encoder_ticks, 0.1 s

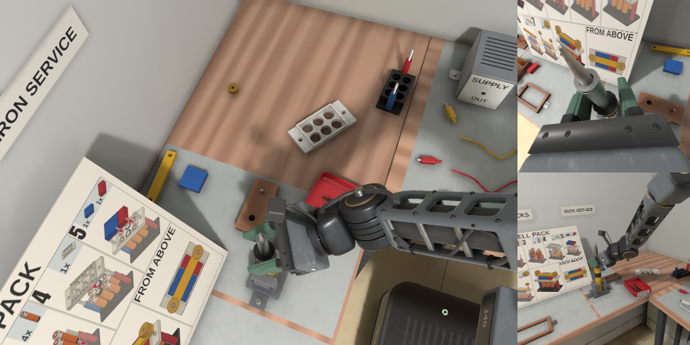R joints 11 18 120 -71 -36 -134, 584 9 174, 78 42 -46, 48 -88 0, 43. Torso joints 521. Camera 480 141 828, 21 -36 -91, -94 -34 -8
2170,2253,3408,1241,1633,524,43,521

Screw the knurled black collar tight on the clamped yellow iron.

2211,2297,3340,1039,1506,599,43,521
